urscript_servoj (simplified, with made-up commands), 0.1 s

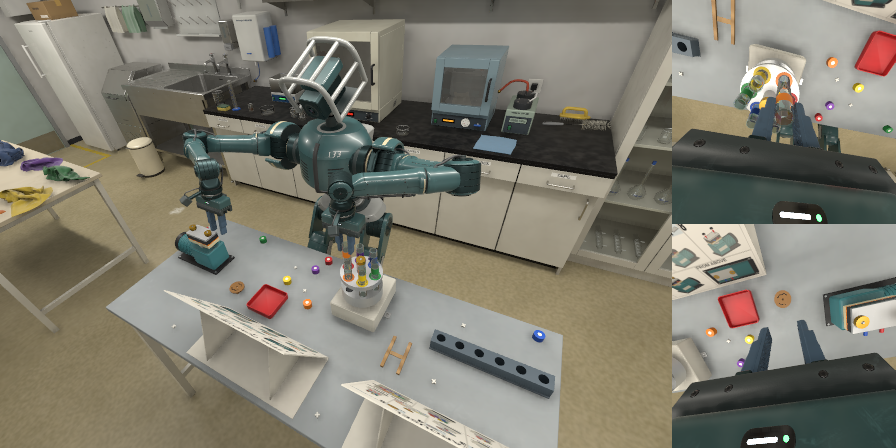R joints 106 53 -93 114 -87 90 -120, 445 -216 279, 18 -1 -98, 0 -100 1, 35. L joints 126 57 -110 121 -68 90 -119, 368 227 302, 0 0 -100, 0 -100 0, 23. Torso joints 384. Base. Camera 952 590 943, -65 -43 -63, -50 86 -8
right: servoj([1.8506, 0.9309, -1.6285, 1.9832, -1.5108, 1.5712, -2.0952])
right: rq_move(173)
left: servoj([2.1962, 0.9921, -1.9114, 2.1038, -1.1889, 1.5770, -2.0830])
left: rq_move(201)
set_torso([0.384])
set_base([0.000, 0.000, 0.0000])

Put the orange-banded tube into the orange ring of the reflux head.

right: servoj([1.8505, 0.9299, -1.6286, 1.9825, -1.5108, 1.5714, -2.0951])
left: servoj([2.1643, 1.0012, -1.9242, 2.1227, -1.2255, 1.5488, -2.0760])
left: rq_move(222)
